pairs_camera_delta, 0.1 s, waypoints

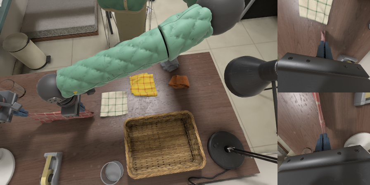R -495 91 603, 1 40 92, 9 91 -40, 2. L -247 69 608, 1 39 92, 9 92 -39, 3. Base. Camera 740, -1 -40 -92

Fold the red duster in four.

R: position x=-1 y=-1 z=+0 rotation rx=+0.4 ry=+0.1 rz=+0.3 grip=-1 | L: position x=-1 y=-1 z=+0 grip=+1 | base forward=+0 left=+0 turn_left=+0.0
